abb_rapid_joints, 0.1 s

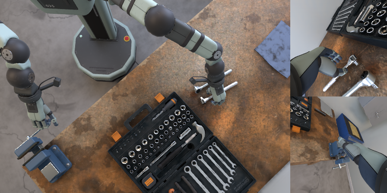R joints 140 -5 55 78 57 -19 -5, 561 26 219, 0 0 -100, 100 0 0, 0, tips 54 80 67, 19 68 88, 4 71 93, -11 66 89. L joints 126 35 -57 73 -39 -4 4, 451 664 48, 2 1 -100, -85 -53 -2, 30, tips 13 -18 105, 18 -60 105, 3 -61 105, -10 -61 102. Torso joints 724. Camera 568 378 984, -11 -1 -99, -6 100 0
T_ROB_R: MoveAbsJ [139.9,-4.5,55.4,78.4,57.1,-19.3,-5.4], vmax, fine, tool0;
T_ROB_R: g_MoveTo 0.0;
T_ROB_R: Set_thumb [54.3,80.1,66.8];
T_ROB_R: Set_index [19.3,67.9,88.4];
T_ROB_R: Set_middle [4.0,70.9,93.1];
T_ROB_R: Set_ring [-11.1,65.8,88.8];
T_ROB_L: MoveAbsJ [126.2,34.7,-57.0,72.7,-39.3,-4.4,3.6], vmax, fine, tool0;
T_ROB_L: g_MoveTo 29.8;
T_ROB_L: Set_thumb [12.7,-18.2,104.6];
T_ROB_L: Set_index [17.6,-60.4,105.3];
T_ROB_L: Set_middle [3.5,-60.8,105.1];
T_ROB_L: Set_ring [-10.4,-61.4,102.2];
Set_torso [724.0];

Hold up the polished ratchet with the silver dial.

T_ROB_R: Set_thumb [54.1,80.6,66.2];
T_ROB_R: Set_index [19.7,68.5,89.1];
T_ROB_R: Set_middle [4.0,70.8,93.1];
T_ROB_R: Set_ring [-11.3,65.9,88.4];
T_ROB_L: MoveAbsJ [124.3,35.3,-55.4,73.2,-38.6,-2.4,3.1], vmax, fine, tool0;
T_ROB_L: g_MoveTo 29.9;
T_ROB_L: Set_thumb [12.5,-17.4,104.2];
T_ROB_L: Set_index [17.6,-59.8,105.4];
T_ROB_L: Set_middle [3.4,-60.0,104.9];
T_ROB_L: Set_ring [-10.4,-60.9,102.2];
